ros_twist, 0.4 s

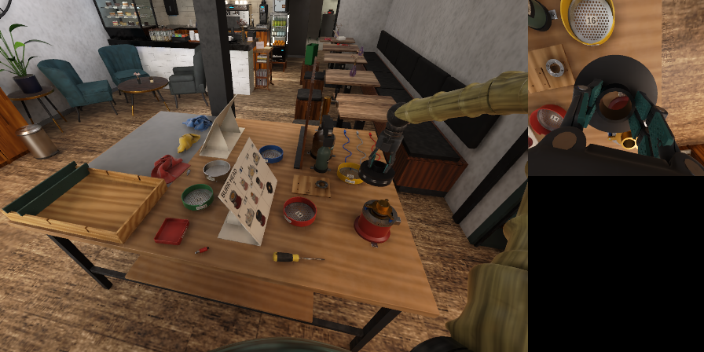R 733 -723 236, -1 0 -100, -81 -59 0, 55. Base. Head -16 40. Camera 133 -27 818, 74 -21 -64, -27 -96 0

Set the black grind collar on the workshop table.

twist: {linear: {x: 0.037, y: -0.013, z: -0.253}, angular: {x: 0.00, y: 0.00, z: 0.00}}
gripper: {position: 0.045}
cmd_vel: {linear: {x: 0.000, y: 0.000}, angular: {z: 0.000}}
head: {pan: 0.00, tilt: 0.00}
